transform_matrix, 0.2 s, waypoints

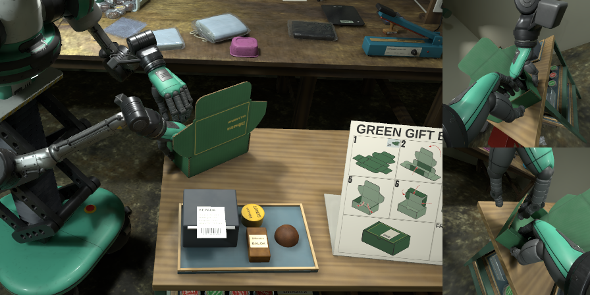R 544 -19 846, 3 4 -100, 46 88 5, 3, tips 16 40 122, 23 59 125, 3 58 124, -12 59 120, -28 58 109. L 499 47 906, 26 -12 -96, -84 46 -28, 35, tips 15 -25 124, 21 -76 125, 4 -72 125, -13 -73 122, -27 -74 109. Base. Camera 976 -828 1639, -27 72 -64, 92 39 6
right matrix: -0.885 0.464 0.028 0.544 0.465 0.884 0.044 -0.019 -0.004 0.052 -0.999 0.846; gripper: 0.003; thumb: 0.016 0.040 0.122; index: 0.023 0.059 0.125; middle: 0.003 0.058 0.124; ring: -0.012 0.059 0.120; little: -0.028 0.058 0.109
left matrix: -0.474 -0.842 0.258 0.499 -0.880 0.460 -0.120 0.047 -0.018 -0.284 -0.959 0.906; gripper: 0.035; thumb: 0.015 -0.025 0.124; index: 0.021 -0.076 0.125; middle: 0.004 -0.072 0.125; ring: -0.013 -0.073 0.122; little: -0.027 -0.074 0.109
base: 0.000 0.000 0.000

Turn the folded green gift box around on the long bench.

right matrix: -0.885 0.465 0.025 0.544 0.466 0.884 0.041 -0.019 -0.003 0.048 -0.999 0.843; gripper: 0.000; thumb: 0.019 0.067 0.108; index: 0.020 0.042 0.118; middle: 0.004 0.046 0.117; ring: -0.012 0.057 0.120; little: -0.028 0.056 0.109
left matrix: -0.523 -0.849 0.079 0.522 -0.853 0.521 -0.037 0.066 -0.010 -0.087 -0.996 0.909; gripper: 0.032; thumb: 0.015 -0.024 0.124; index: 0.021 -0.072 0.125; middle: 0.004 -0.069 0.125; ring: -0.013 -0.070 0.122; little: -0.028 -0.073 0.109
